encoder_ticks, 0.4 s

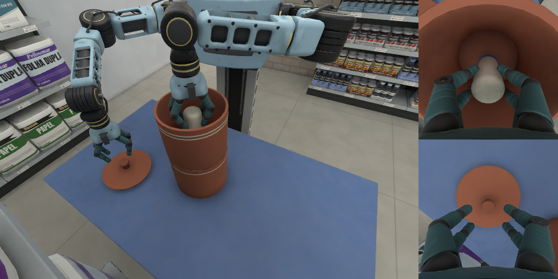R joints 97 43 -113 79 -82 73 80, 550 -271 103, 0 0 -100, -68 73 0, 52, tips 19 -34 131, 19 34 131, -19 34 131, -19 -34 131. L joints 99 14 -85 79 -83 99 -169, 490 10 270, 0 0 -100, -57 82 0, 28, tips 19 22 131, 19 -23 130, -19 -24 131, -19 23 131. Torso joints 646. Base. Camera 838 194 596, -64 -26 -72, -33 94 -5
3148,2543,764,2945,1118,2880,2962,52,19,-34,131,19,34,131,-19,34,131,-19,-34,131,3179,2202,1081,2942,1108,3171,123,28,19,22,131,19,-23,130,-19,-24,131,-19,23,131,646,0,0,2048

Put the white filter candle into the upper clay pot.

3149,2543,764,2946,1118,2880,2963,52,18,-34,132,19,34,131,-19,34,131,-19,-34,131,3185,2206,1072,2945,1115,3163,471,45,18,31,131,19,-31,130,-19,-32,131,-19,31,131,646,0,0,2048
